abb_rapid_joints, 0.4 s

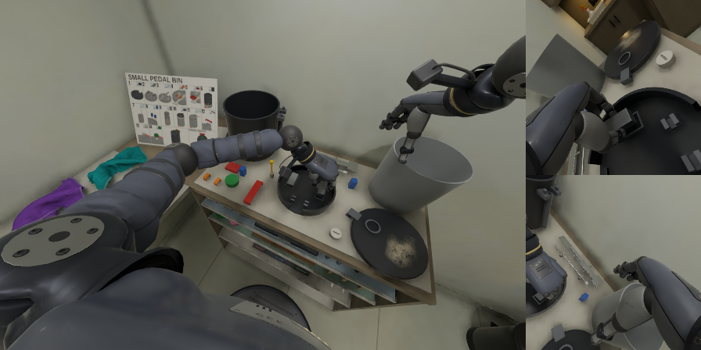R joints 107 43 -86 110 78 -77 52, 536 -115 282, 0 0 -100, 96 30 0, 96, tips 15 -12 123, 21 106 124, 4 106 125, -13 107 122, -28 104 102. L joints 61 30 -69 93 89 -53 -44, 523 -14 52, 13 -19 -97, 3 98 -19, 10, tips 16 -29 124, 15 -62 125, 7 -45 62, -10 -42 56, -22 -42 51. Torso joints 679. Base. Camera 120 31 545, 58 26 -77, 41 -91 0
T_ROB_R: MoveAbsJ [106.9,43.2,-85.8,110.0,78.3,-76.9,52.4], vmax, fine, tool0;
T_ROB_R: g_MoveTo 96.0;
T_ROB_R: Set_thumb [15.0,-12.0,123.1];
T_ROB_R: Set_index [21.1,105.6,124.2];
T_ROB_R: Set_middle [4.0,106.3,125.3];
T_ROB_R: Set_ring [-12.5,106.7,121.6];
T_ROB_R: Set_little [-28.1,104.4,102.2];
T_ROB_L: MoveAbsJ [60.7,30.0,-69.2,92.9,89.3,-53.2,-43.8], vmax, fine, tool0;
T_ROB_L: g_MoveTo 10.1;
T_ROB_L: Set_thumb [15.7,-28.6,124.1];
T_ROB_L: Set_index [15.3,-62.5,125.4];
T_ROB_L: Set_middle [6.6,-44.9,62.2];
T_ROB_L: Set_ring [-10.4,-42.0,56.0];
T_ROB_L: Set_little [-22.0,-41.9,51.0];
Set_torso [679.4];
Set_base [0.0,0.0,0.0];

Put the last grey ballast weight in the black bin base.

T_ROB_R: MoveAbsJ [107.0,43.3,-85.8,110.1,78.2,-77.0,52.4], vmax, fine, tool0;
T_ROB_L: MoveAbsJ [59.9,30.2,-69.2,92.2,90.5,-53.8,-46.0], vmax, fine, tool0;
T_ROB_L: g_MoveTo 0.0;
T_ROB_L: Set_thumb [17.9,-52.3,115.6];
T_ROB_L: Set_index [19.2,-40.6,116.7];
T_ROB_L: Set_middle [6.6,-44.9,62.1];
T_ROB_L: Set_ring [-10.5,-42.0,55.8];
T_ROB_L: Set_little [-21.6,-42.0,50.9];
Set_base [-0.1,0.0,0.0];
